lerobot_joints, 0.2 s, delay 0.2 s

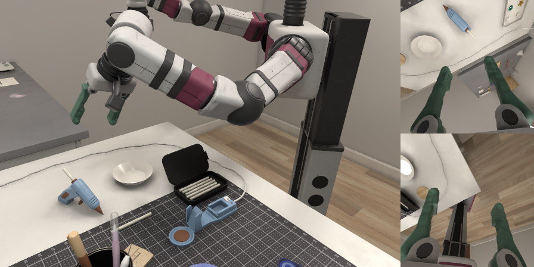R joints 103 0 20 -158 115 -152, 526 50 263, 0 0 -100, 0 -100 0, 100. L joints 41 73 67 -102 93 -59, 514 450 235, 49 -16 -86, 70 65 28, 64. Torso joints 737. Camera 235 1036 507, 8 -89 -45, -99 -10 3
{"right_j1.pos": 102.8, "right_j2.pos": -0.3, "right_j3.pos": 20.2, "right_j4.pos": -157.6, "right_j5.pos": 115.3, "right_j6.pos": -151.9, "right_grip.pos": 100, "left_j1.pos": 40.7, "left_j2.pos": 73.4, "left_j3.pos": 66.9, "left_j4.pos": -101.8, "left_j5.pos": 93.0, "left_j6.pos": -58.7, "left_grip.pos": 64, "t1.pos": 737.5}

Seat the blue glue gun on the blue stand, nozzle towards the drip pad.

{"right_j1.pos": 102.6, "right_j2.pos": -0.2, "right_j3.pos": 20.6, "right_j4.pos": -157.5, "right_j5.pos": 115.6, "right_j6.pos": -151.8, "right_grip.pos": 100, "left_j1.pos": 41.0, "left_j2.pos": 64.6, "left_j3.pos": 52.1, "left_j4.pos": -112.2, "left_j5.pos": 88.7, "left_j6.pos": -44.8, "left_grip.pos": 64, "t1.pos": 737.5}
